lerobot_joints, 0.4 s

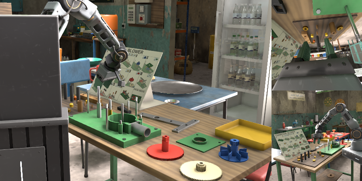R joints 54 27 107 40 56 60, 393 -295 132, 41 34 -85, -64 77 0, 44. Torso joints 474. Base. Camera -1087 -108 474, 95 -22 -24, -22 -97 1
{"j1.pos": 54.5, "j2.pos": 27.0, "j3.pos": 107.3, "j4.pos": 39.7, "j5.pos": 55.6, "j6.pos": 60.3, "grip.pos": 47, "t1.pos": 473.6, "forward.pos": 0.0, "left.pos": 0.0, "turn_left.pos": 0.0}

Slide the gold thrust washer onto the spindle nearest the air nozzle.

{"j1.pos": 48.4, "j2.pos": 35.0, "j3.pos": 107.8, "j4.pos": 70.8, "j5.pos": 39.4, "j6.pos": 58.3, "grip.pos": 47, "t1.pos": 473.6, "forward.pos": 0.0, "left.pos": 0.0, "turn_left.pos": 0.0}
